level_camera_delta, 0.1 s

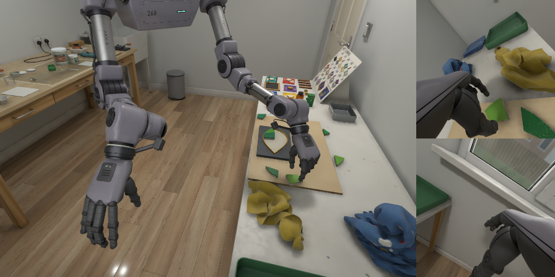R -178 447 349, 7 99 -12, -25 -10 -96, 96, tips 15 -12 123, 26 105 124, 5 106 125, -16 106 122, -40 102 103. L 329 566 661, 1 100 -2, -28 2 96, 33, tips 15 -13 124, 23 -79 126, 5 -43 74, -11 -40 66, -27 -38 60. Base. Camera 620, 1 55 84, 100 -2 0

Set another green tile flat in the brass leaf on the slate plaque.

R500500500500500500500 L500502500499500500500t500500500i500500500m500499499r500500499l500500500 B500500500
